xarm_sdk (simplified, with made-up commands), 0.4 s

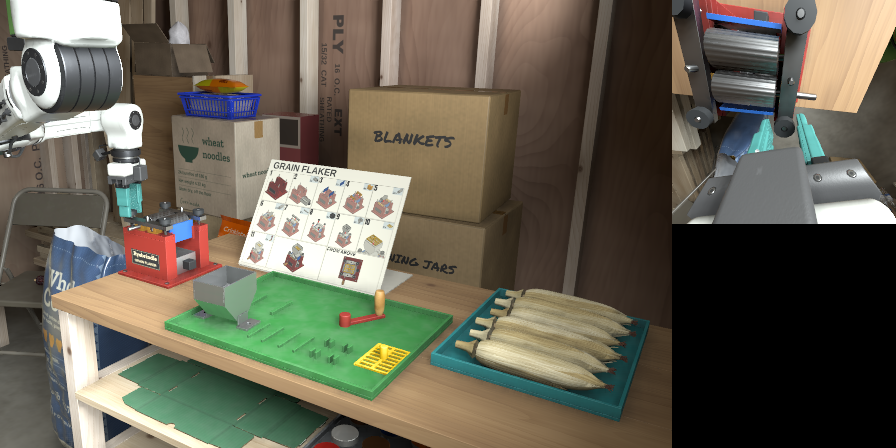R 731 390 164, 0 0 -100, -96 -29 0, 36. Base. Camera -237 -798 544, 82 50 -27, 52 -85 2
arm.set_servo_cartesian([731.2, 390.0, 163.9, -179.8, -0.2, -72.9])
arm.set_gripper_position(325)
base.move(0.0, 0.0, 0.0)

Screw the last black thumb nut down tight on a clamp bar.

arm.set_servo_cartesian([730.7, 389.6, 163.9, -180.1, -0.3, -20.4])
